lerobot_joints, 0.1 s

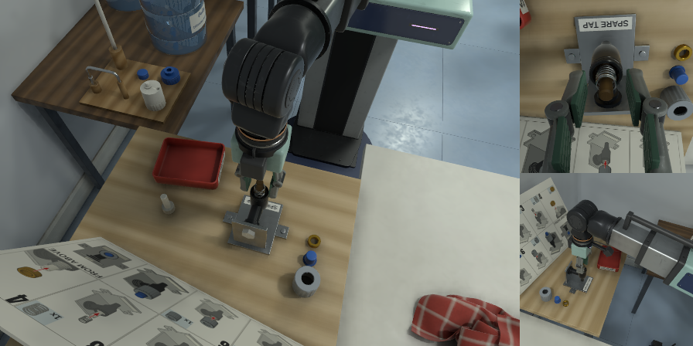R joints 10 94 70 70 0 -94 -10, 638 -104 121, 0 0 -100, 0 100 0, 35. Torso joints 639. Camera 922 -32 617, -52 -13 -84, -28 96 2
{"j1.pos": 10.0, "j2.pos": 93.8, "j3.pos": 69.7, "j4.pos": 69.7, "j5.pos": -0.1, "j6.pos": -94.0, "j7.pos": -9.9, "grip.pos": 37, "t1.pos": 639.3}

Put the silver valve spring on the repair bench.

{"j1.pos": 10.0, "j2.pos": 93.4, "j3.pos": 68.7, "j4.pos": 68.7, "j5.pos": 0.0, "j6.pos": -93.3, "j7.pos": -9.9, "grip.pos": 37, "t1.pos": 639.3}
